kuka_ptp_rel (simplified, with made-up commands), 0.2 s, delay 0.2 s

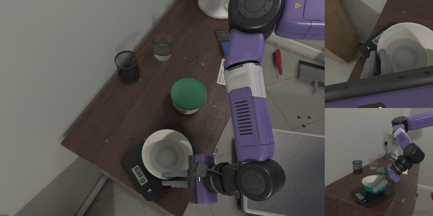R joints 15 80 -116 114 -152 87 101, 812 253 77, 69 0 -72, 15 -98 15, 10. Torso joints 408. Camera 819 355 714, 6 -45 -89, -99 -15 1

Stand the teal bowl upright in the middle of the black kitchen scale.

GRIP(36.7)
